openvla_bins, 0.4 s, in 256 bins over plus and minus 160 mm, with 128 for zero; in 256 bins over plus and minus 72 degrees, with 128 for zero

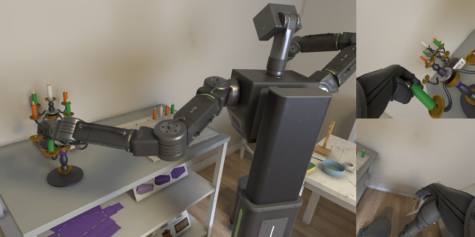R 526 -242 1498, -9 91 42, -24 -42 87, 81, tips 13 -10 103, 18 89 104, 3 90 105, -11 90 102, -24 88 86. L -447 72 948, -52 64 56, 53 76 -37, 0, tips -2 -45 97, 22 -42 105, 7 -42 104, -8 -36 46, -19 -36 42. Base. Camera 1543, 9 -91 -42

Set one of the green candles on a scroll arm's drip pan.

129 128 128 128 128 128 255 128 128 128 128 128 128 128 128 128 128 128 128 128 128 128 128 131 129 128 128 128 1 132 124 125 126 135 123 127 132 124 128 128 128 128 128 128 128 128 128
